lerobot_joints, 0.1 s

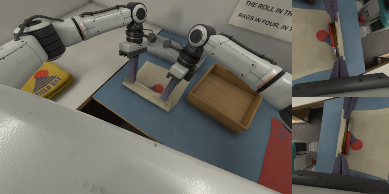R joints 71 3 -77 64 91 -91 -17, 434 62 44, -33 21 -92, 90 -20 -37, 2. L joints 72 32 -76 66 90 -105 -66, 471 227 43, -40 -5 -92, -90 20 38, 2. Torso joints 375. Base. Head 22 58. Camera 134 26 509, 49 20 -85, 37 -93 0
{"right_j1.pos": 70.9, "right_j2.pos": 3.1, "right_j3.pos": -77.4, "right_j4.pos": 63.6, "right_j5.pos": 91.2, "right_j6.pos": -90.9, "right_j7.pos": -17.3, "right_grip.pos": 2, "left_j1.pos": 71.9, "left_j2.pos": 31.8, "left_j3.pos": -76.3, "left_j4.pos": 66.2, "left_j5.pos": 90.1, "left_j6.pos": -105.2, "left_j7.pos": -66.3, "left_grip.pos": 1, "t1.pos": 374.7, "forward.pos": 0.0, "left.pos": 0.0, "turn_left.pos": 0.0, "pan.pos": 22.0, "tilt.pos": 58.1}

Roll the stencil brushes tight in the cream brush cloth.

{"right_j1.pos": 70.5, "right_j2.pos": 1.8, "right_j3.pos": -76.1, "right_j4.pos": 57.0, "right_j5.pos": 93.0, "right_j6.pos": -91.9, "right_j7.pos": -22.0, "right_grip.pos": 3, "left_j1.pos": 72.7, "left_j2.pos": 27.3, "left_j3.pos": -76.8, "left_j4.pos": 57.2, "left_j5.pos": 90.2, "left_j6.pos": -106.9, "left_j7.pos": -69.9, "left_grip.pos": 3, "t1.pos": 374.7, "forward.pos": 0.0, "left.pos": 0.0, "turn_left.pos": 0.0, "pan.pos": 22.0, "tilt.pos": 58.0}
